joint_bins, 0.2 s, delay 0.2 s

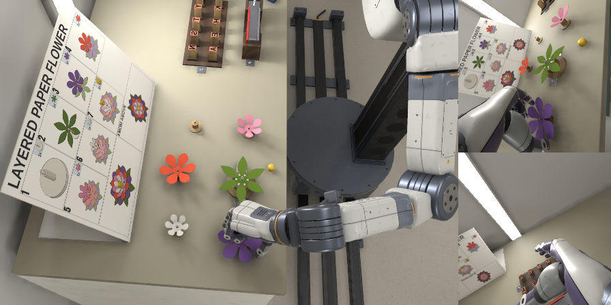R joints 104 33 -82 136 -123 90 -17, 457 0 260, 37 70 -61, 77 -59 -22, 96, tips 15 -12 123, 21 106 124, 4 106 125, -13 107 122, -28 104 102. L joints -15 50 48 98 75 -83 -66, 404 601 41, 23 27 -94, -77 64 0, 49, tips 15 -3 124, 15 -91 125, 6 -44 74, -10 -40 66, -22 -39 60. Torso joints 629. Camera 446 832 856, 0 -46 -89, -100 -7 4

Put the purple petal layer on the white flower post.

128 128 128 128 128 128 128 255 128 128 128 128 128 128 128 128 128 128 128 128 128 128 128 128 128 128 128 128 128 128 129 128 128 128 128 128 128 128 128 128 128 128 128 128 128 128 128
